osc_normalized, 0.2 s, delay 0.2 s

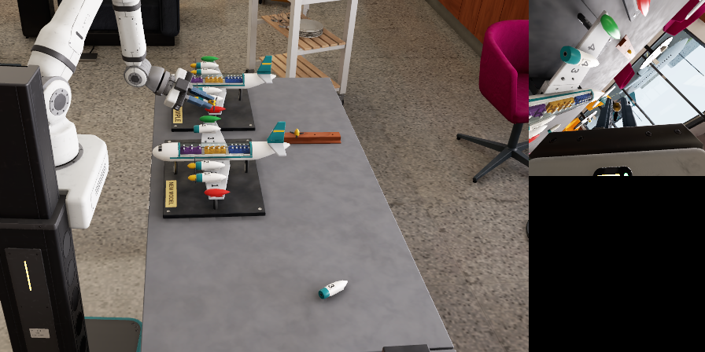R 403 -377 187, 0 -92 -40, 77 -25 58, 14. Base. Camera -1313 -479 1073, 83 -4 -55, -1 -100 5

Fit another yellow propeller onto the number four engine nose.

[0.001, 0.174, -0.224, 0.031, 0.232, 0.221, 1.00, 0.000, 0.000, 0.000]
